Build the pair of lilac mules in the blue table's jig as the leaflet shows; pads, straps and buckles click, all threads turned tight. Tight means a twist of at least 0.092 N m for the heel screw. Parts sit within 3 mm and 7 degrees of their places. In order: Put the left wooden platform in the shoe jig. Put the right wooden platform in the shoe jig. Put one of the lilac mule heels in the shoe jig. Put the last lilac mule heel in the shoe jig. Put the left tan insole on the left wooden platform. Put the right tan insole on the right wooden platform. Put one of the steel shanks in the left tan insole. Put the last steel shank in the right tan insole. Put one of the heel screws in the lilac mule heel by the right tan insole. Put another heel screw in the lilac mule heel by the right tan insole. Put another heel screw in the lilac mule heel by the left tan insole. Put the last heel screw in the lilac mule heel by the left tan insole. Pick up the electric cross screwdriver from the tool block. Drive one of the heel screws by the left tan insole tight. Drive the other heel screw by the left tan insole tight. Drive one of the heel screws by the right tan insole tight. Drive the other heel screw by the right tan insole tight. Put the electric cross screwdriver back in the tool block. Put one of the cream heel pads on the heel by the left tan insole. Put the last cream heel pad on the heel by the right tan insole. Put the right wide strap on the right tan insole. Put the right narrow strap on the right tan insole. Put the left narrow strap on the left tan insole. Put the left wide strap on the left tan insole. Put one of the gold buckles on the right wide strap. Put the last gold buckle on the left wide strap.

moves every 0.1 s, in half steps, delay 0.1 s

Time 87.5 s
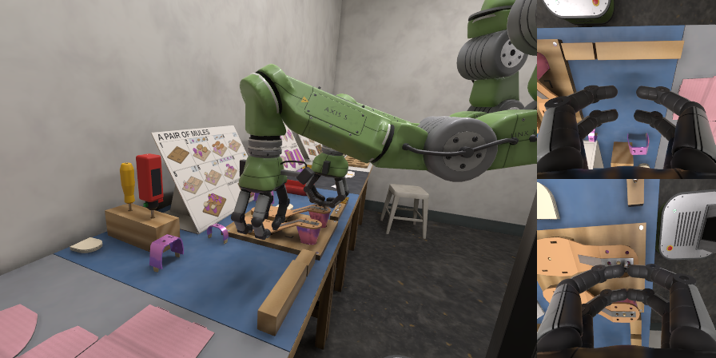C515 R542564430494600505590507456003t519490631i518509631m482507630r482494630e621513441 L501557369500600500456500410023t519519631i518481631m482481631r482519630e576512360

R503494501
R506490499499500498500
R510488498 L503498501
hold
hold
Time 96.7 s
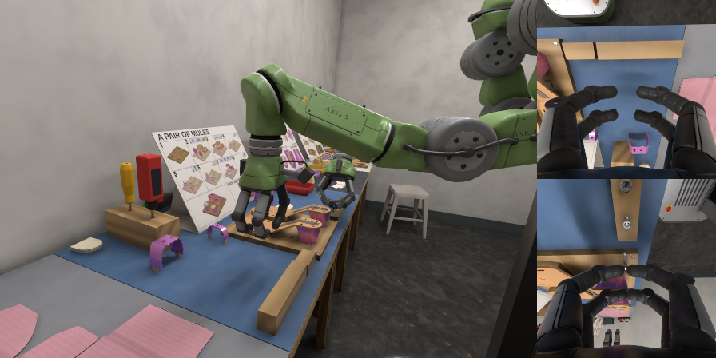C515 R553571444478585453591501459003t519490631i518509632m482507630r482494630e638533449 L501557369500600501455501410023t519519631i518481631m482481631r482519630e576512360

R504516500
hold
hold
R502500499
hold
hold
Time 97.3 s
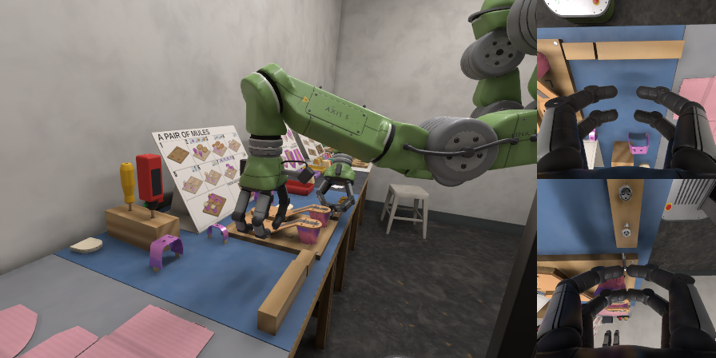C515 R553574444479585451592500460003t518489631i518508631m482507630r482494630e637538450 L501557369500600501455501410023t519519631i518481631m482481631r482519630e576512360

R503504501
R504510503
R504512503
R504510505
R505506506
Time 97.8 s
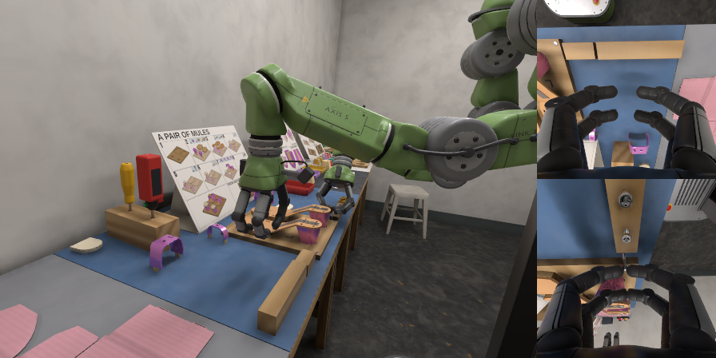C515 R553576445479585451592500460003t518489631i518508631m482507630r482494630e638540450 L501557369500600501455501410023t519519631i518481631m482481631r482519630e576512360

R506504508
R507500510
R507498510
R507498510
R507500510
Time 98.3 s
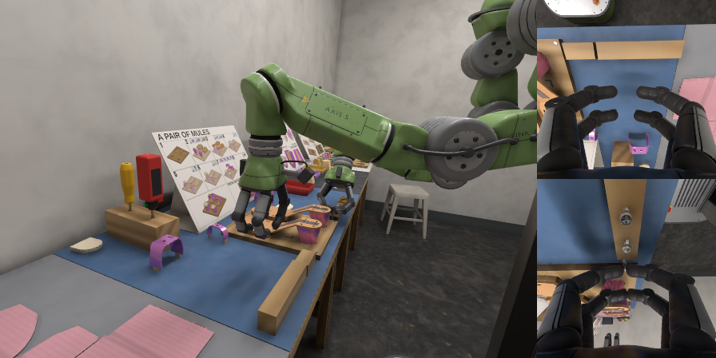C515 R554577447478585451592500460003t518489631i518508631m482507630r482494630e638540450 L501557369500600501455501410023t519519631i518481631m482481631r482519630e576512360

R506500513
R505500511
Rt500502500i500499500e498514501
Ri500499500
R502498499
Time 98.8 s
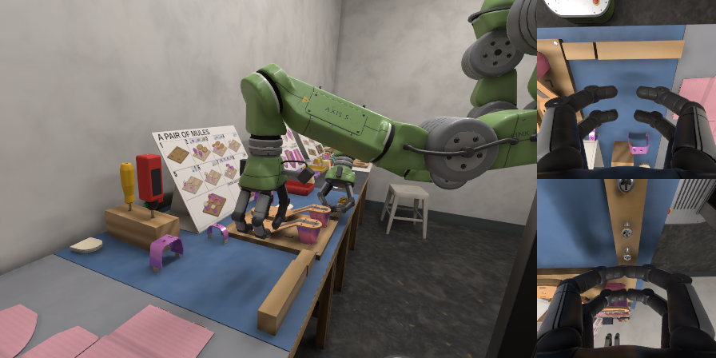C515 R555577449478585451591500460000t518492630i518505629m482507630r482494630e638541450 L501557369500600501455501410023t519519631i518481631m482481631r482519630e576512360

Rm500497498r500503498
Ri500498499
Lt500503504i500497504m500496504r500504504
Lt500517513i500483513m500483513r500517513
Rm500497499 Lt500536517i500463517m500463517r500538517
Lt500542511i500453511m500453511r500547511
Lt500532503i500466504m500466504r500534504
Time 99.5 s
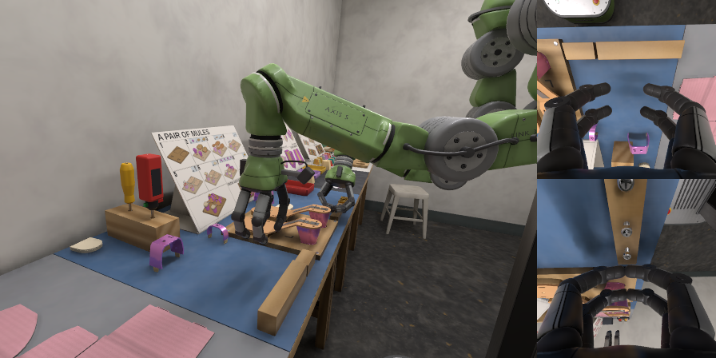C515 R555577449479585451592500460000t518492630i518505630m482507630r482494630e638541450 L501557369500600501455501410057t519537644i518464644m482464644r482536643e576512360

Lt500521498i500479498m500479498r500521498
hold
hold
Lr500502500
R503498501502500499500 Lt500497500i500502500m500502500r500498500
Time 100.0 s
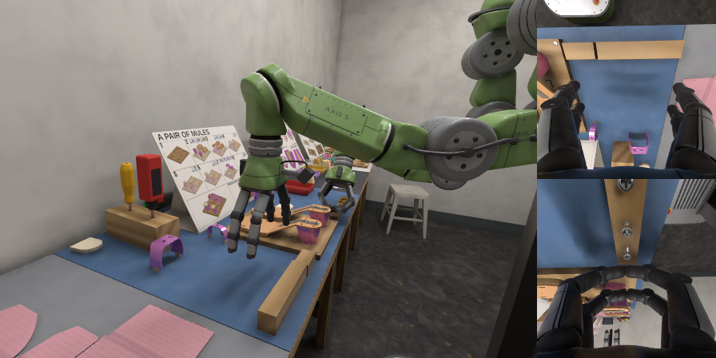C515 R555577449479585451592500460000t518492630i518505630m482507630r482494630e638541450 L501557369500600501455501410126t519574646i518426647m482427647r482573646e576512360

R504494505518502492500t500500499i500501500m500500499r500500499 Lt500488500i500507500m500508500r500491500
R507486510540502481500t500496500i500506501m500506500r500494500 L503500501t500487500i500512500m500512500r500488500
R506482513554504475500t500492501i500511501m500510500r500489500 Lt500490500i500511500m500511500r500488500
R504482514558504473500t501492501i500510501m500510501r500489501 Lt500493500i500511500m500511500r500488500
R506488513549504477500 Li500511500m500511500r500488500
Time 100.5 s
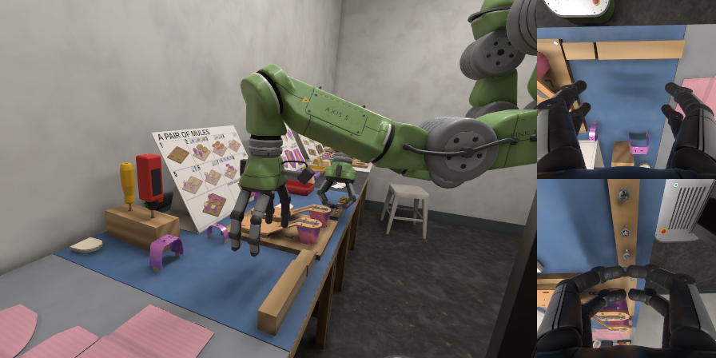C515 R556575452488595473591500458006t518488631i518510630m482511630r482489630e635539450 L501557369500600501456500410107t519561647i518438647m482438647r482562647e576512360

R506498513536502483500m500502500r500498500 Lt500496500i500511500m500511500r500488500
R505502511520502491500 Lt500495500i500511500m500511500r500488500
R503502505 Lt500493500i500511500m500510500r500495500
R503500501502500499500 Lt500492500i500504500m500505500r500495500
Lt500491500i500504500m500504500r500497500
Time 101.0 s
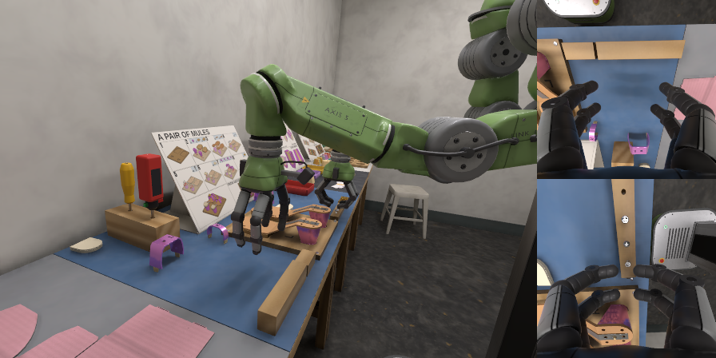C515 R557575455500600500590500456018t519483631i518516631m482517631r482483630e631536448 L501557369500600501455501410083t519552647i518454647m482454647r482545647e576512360

Lt500501500i500504500m500504500r500495500
Lt500489499i500524496m500524496r500477496
Lt500499500i500501500m500501500r500499500
Lt500496500m500495500
hold
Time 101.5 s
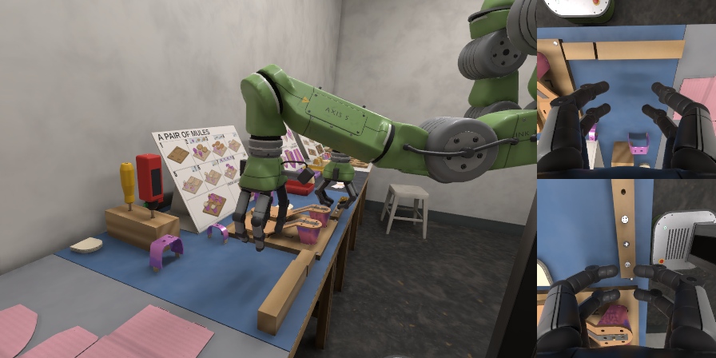C515 R557575455500600500590500456018t519483631i518517631m482517630r482483630e631535448 L501557369500600501455501410056t519541646i518469645m482470645r482531645e576512360

hold
R502508499 Lr500502500
R504520498
R504524498
R502518499
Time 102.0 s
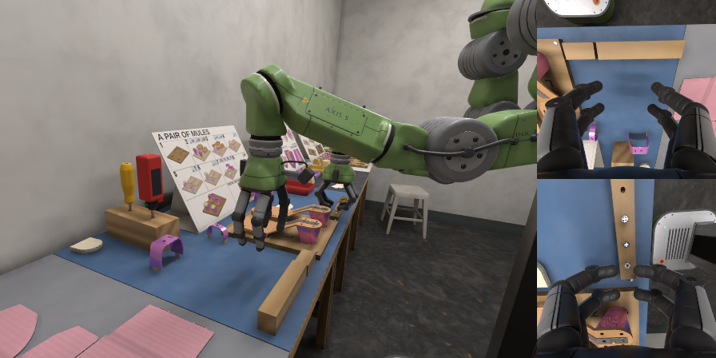C515 R558577455500600500590500456018t519483631i518517631m482517630r482483630e631536448 L501557369500600501455501410068t519542647i518458647m482458646r482541647e576512360

R503510501
hold
R503500501
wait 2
R503500501t500503499i500498499m500498500r500501500
R503502501501498502500t500507499i500495499m500495500r500505500
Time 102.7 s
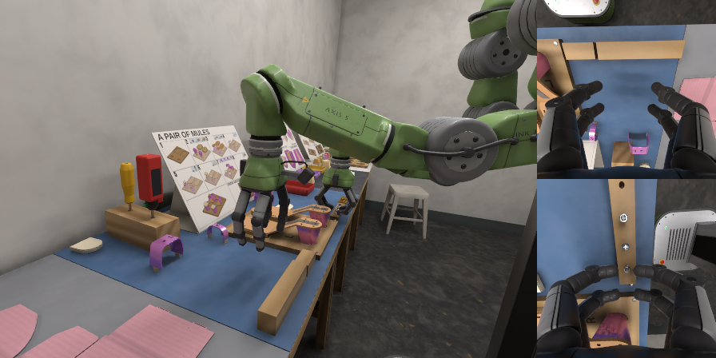C515 R558579455500600500590500456018t519483631i518516631m482517630r482483630e632537448 L501557369500600501455501410068t519542647i518458647m482458646r482542647e576512360

Ri500495500
Ri500495500m500495500r500505500
Rt500502500i500495500m500495500r500505500
Rt500502500i500495500m500495500r500505500
Rt500503500i500495500m500495500r500505500
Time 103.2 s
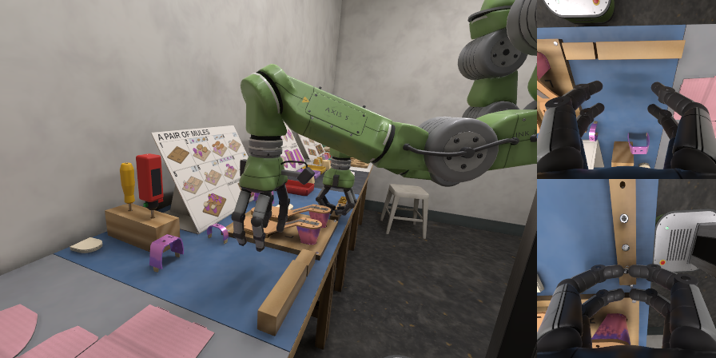C515 R558580455499600500590501457004t519490630i518510630m482510631r482490631e632538448 L501557369500600501455501410068t519542647i518458647m482458646r482542647e576512360

Rt500499500i500501500m500495500r500505500
Rt499501499i500497498m500499499r500501499
R502498499i500496497m500498498r500501498
R502492499t500503499i500495498m500498498r500502498
R502484499
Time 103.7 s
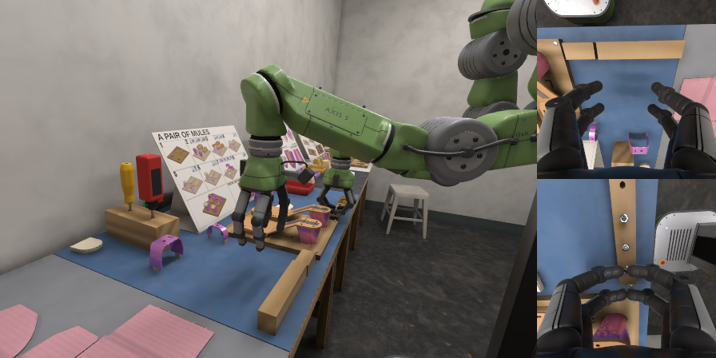C515 R558579455500600500590501457003t518490631i518509630m482507630r482493630e632538448 L501557369500600501455501410068t519542647i518458647m482458646r482542647e576512360

R503476501i500496499
R502470499
R497460493
R489450481
R474446453
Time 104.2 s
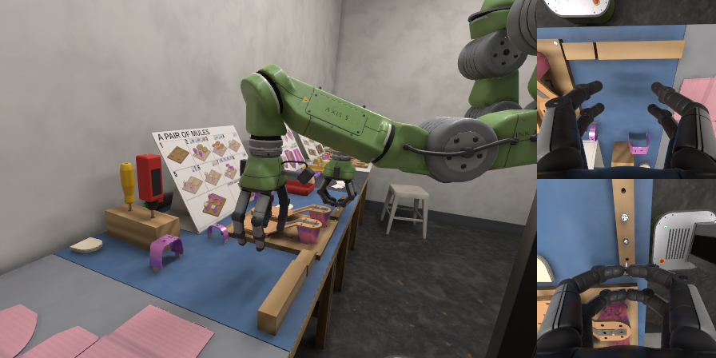C515 R557572454499600500590501457003t519490631i518509631m482507630r482493630e631535448 L501557369500600501455501410068t519542647i518458647m482458646r482542647e576512360

R460448428
R456460419
R457474423
R465486435
R473492451
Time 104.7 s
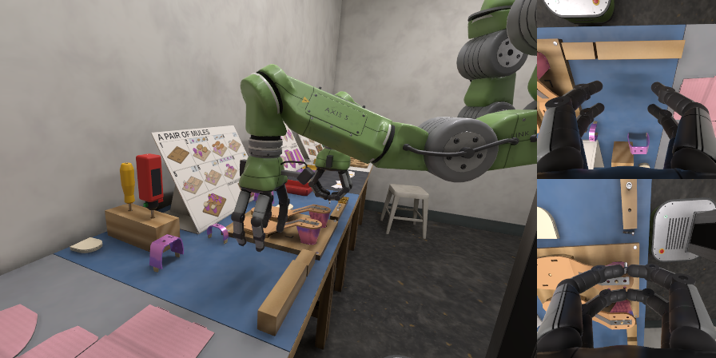C515 R547562436500600501590501457003t519490631i518509631m482507630r482493630e620528444 L501557369500600501456501410068t519542647i518458647m482458646r482542647e576512360

R484500470
R492506484
R499506494
hold
R503498501498500501500
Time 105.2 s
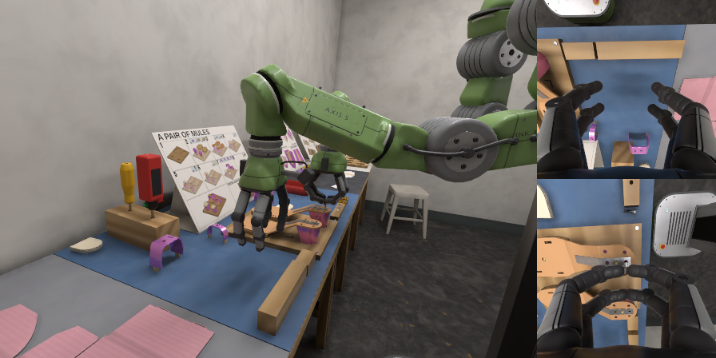C515 R543563430500600501590501457003t519490631i518509631m482507630r482493630e615528441 L501557369500600501455501410068t519542647i518458647m482458646r482542647e576512360

hold
hold
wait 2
R503498501498500501500
R504498503496500502500
R504498505496500502500
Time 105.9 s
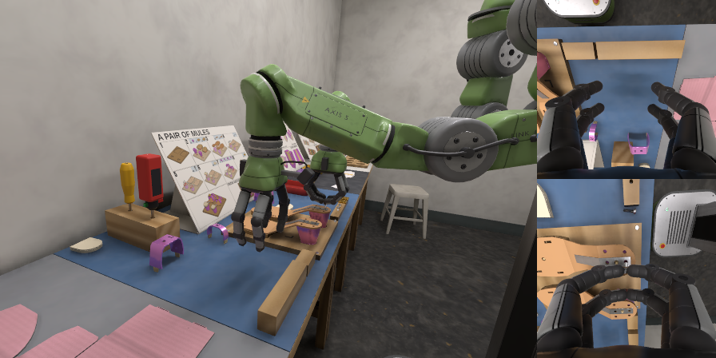C515 R543563430499600500590500457003t519490631i518509631m482507630r482493630e615528441 L501557369500600501455501410068t519542647i518458647m482458646r482542647e576512360

R504498505496500502500
hold
hold
hold
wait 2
R502502499e502492499 Le498502501
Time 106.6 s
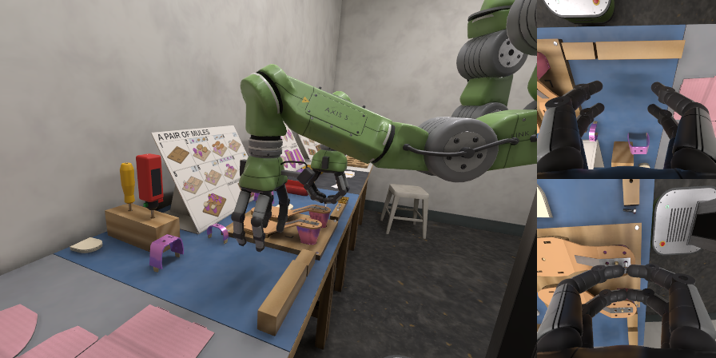C515 R543562430498600497590500457003t519490631i518509631m482507630r482493630e615529442 L501557369500600501455501410068t519542647i518458647m482458646r482542647e576512360

R503504501502500499500
R503508501
R503510501503500501500
R502508499
R503506501i499495497
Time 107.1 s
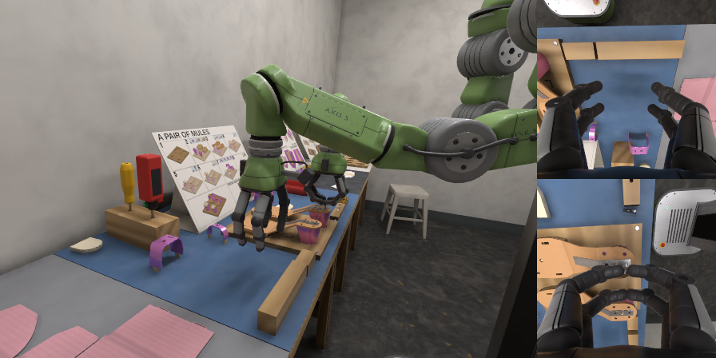C515 R543564430499600498590500457003t519490631i518509631m482507630r482493630e616528442 L501557369500600501455501410068t519542647i518458647m482458646r482542647e576512360

R503506501
R503508501
R503508501
R503508501
hold
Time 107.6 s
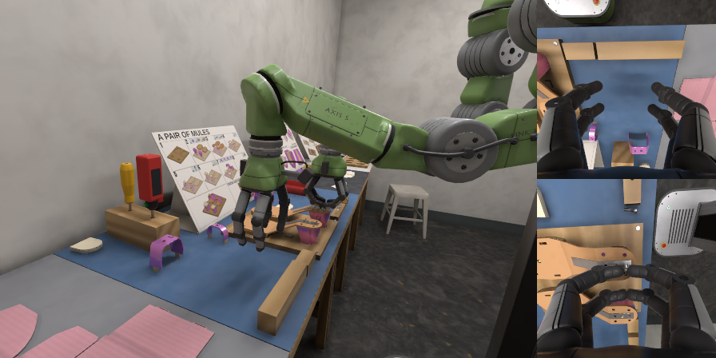C515 R543566430498600499590501457003t519490631i518509631m482507630r482493630e616529442 L501557369500600501456501410068t519542647i518458647m482458646r482542647e576512360

hold
hold
R505502502497500499500
R505496502496500497500
R505494502
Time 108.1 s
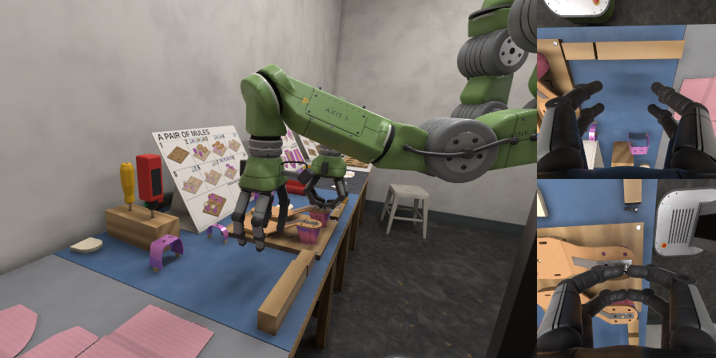C515 R543566430498600499590501457003t519490631i518509630m482507630r482493630e616529442 L501557369500600501456501410068t519542647i518458647m482458646r482542647e576512360

Re501488502 Le498502501
R504496500
hold
R503498501
hold
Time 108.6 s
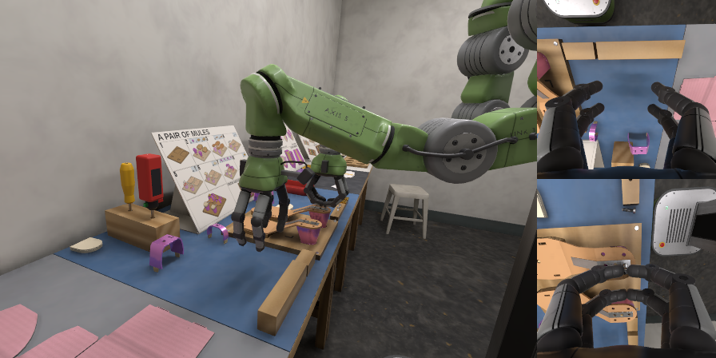C515 R544565430500600498590499457003t519490631i518509631m482507630r482493630e616527442 L501557369500600501455501410068t519542647i518458647m482458646r482542647e576512360

R503498501
hold
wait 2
R502498499503500501500
hold
R500500500
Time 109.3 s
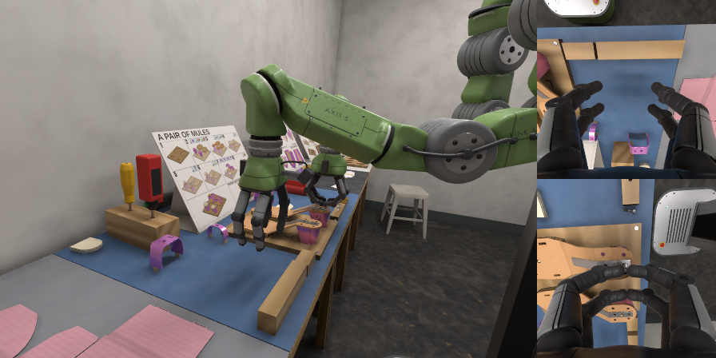C515 R544565430499600498590500457003t519490631i518509631m482507630r482493630e616527442 L501557369500600501455501410068t519542647i518458647m482458646r482542647e576512360

hold
hold
R503498501
Ri499496498
hold
hold
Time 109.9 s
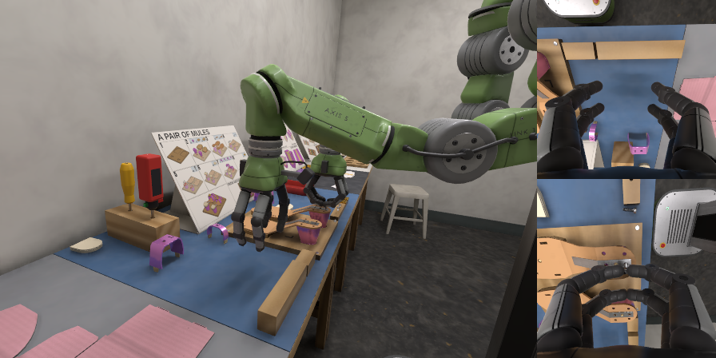C515 R543565430499600499590500457003t519490631i518509631m482507630r482493630e616527442 L501557369500600501455501410068t519542647i518458647m482458646r482542647e576512360

R503500501
R503502501
R503502501
R503502501
R503502501
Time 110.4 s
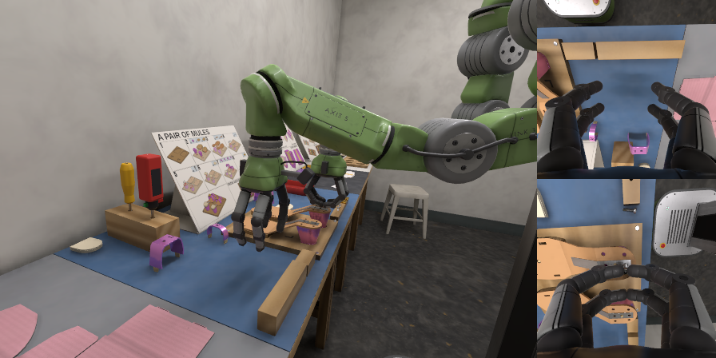C515 R543565430499600499590500457003t519490631i518509631m482507630r482493630e616528442 L501557369500600501455501410068t519542647i518458647m482458646r482542647e576512360

R503504501
hold
R503506501
R503508501
R504508503
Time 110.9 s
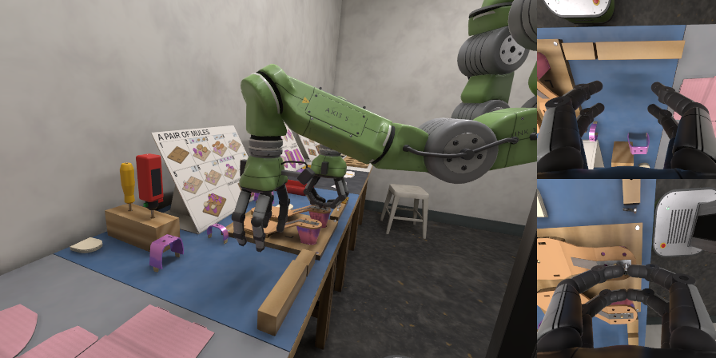C515 R543566430499600499590500457003t519490631i518509631m482507630r482493630e616528442 L501557369500600501456501410068t519542647i518458647m482458646r482542647e576512360

hold
R506508504
hold
Ri499495498
Ri499495498
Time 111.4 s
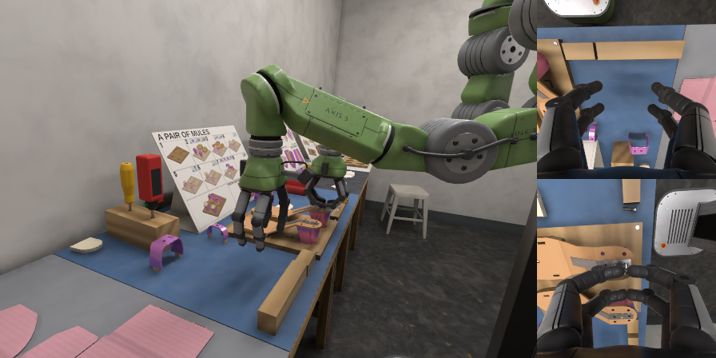C515 R543566430499600499590501457003t519490630i518509630m482507630r482493630e616528442 L501557369500600501456501410068t519542647i518458647m482458646r482542647e576512360

Ri499495498
Ri499495498
Ri499495498
R502502499i499495498
Rt500501500i499497499
